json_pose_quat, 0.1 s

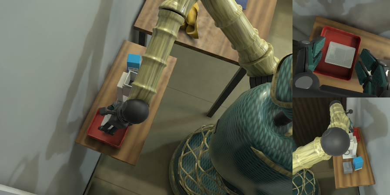R 609 154 110, 45 0 -89, 0 -100 0, 77. Camera 402 462 1193, 9 -38 -92, -93 -35 5
{"arm": {"position": [0.609, 0.154, 0.110], "rotation": [0.002, -0.973, 0.000, -0.230], "gripper": 0.077}}

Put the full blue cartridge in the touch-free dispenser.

{"arm": {"position": [0.609, 0.154, 0.119]}}
